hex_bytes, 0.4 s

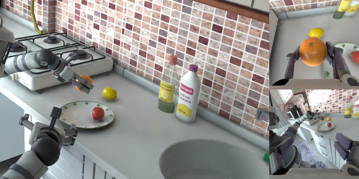R -184 635 1078, -13 23 96, 95 29 6, 120. L -141 793 1709, 68 63 38, 49 0 -87, 71. Camera 878, 4 42 91, 100 -10 0

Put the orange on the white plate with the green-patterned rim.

800800800800800800001676BBE69F62D7CB9886DC
